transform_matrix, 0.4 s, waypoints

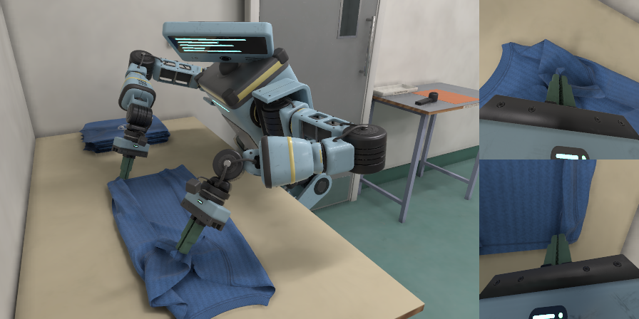R 543 22 35, 38 22 -90, 83 36 43, 2. L 469 520 71, 62 18 -77, 29 -96 0, 4. Base. Camera 607 1160 572, -36 -84 -41, -92 40 0
right matrix: -0.416 0.828 0.376 0.543 0.908 0.358 0.217 0.022 0.045 0.431 -0.901 0.035; gripper: 0.002
left matrix: 0.732 0.289 0.617 0.469 0.223 -0.957 0.184 0.520 0.643 0.003 -0.766 0.071; gripper: 0.004
base: 0.000 0.000 0.000

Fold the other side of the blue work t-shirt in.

right matrix: -0.344 0.875 0.340 0.554 0.936 0.289 0.203 0.022 0.080 0.388 -0.918 0.045; gripper: 0.000
left matrix: 0.732 0.288 0.617 0.491 0.223 -0.957 0.183 0.522 0.643 0.003 -0.766 0.102; gripper: 0.006
